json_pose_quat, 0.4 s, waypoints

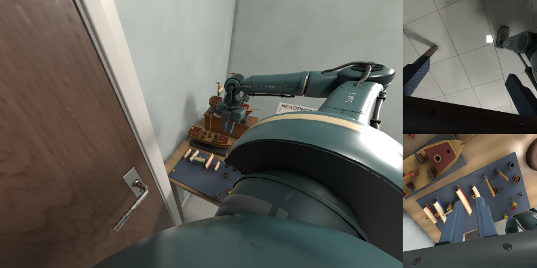R 305 -498 232, 0 0 -100, -100 -2 0, 18. L 76 426 76, -1 1 -100, -1 -100 -1, 110. Base. Head -49 41. Camera 85 -63 623, 49 -57 -66, -75 -66 0
{"right": {"position": [0.305, -0.498, 0.232], "rotation": [0.001, 0.715, -0.699, 0.000], "gripper": 0.018}, "left": {"position": [0.076, 0.426, 0.076], "rotation": [0.007, -1.000, 0.004, 0.005], "gripper": 0.110}, "base": [0.000, 0.000, 0.000], "head": [-0.854, 0.722]}

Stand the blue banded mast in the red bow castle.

{"right": {"position": [0.262, -0.477, 0.181], "rotation": [0.001, 0.705, -0.709, 0.001]}}
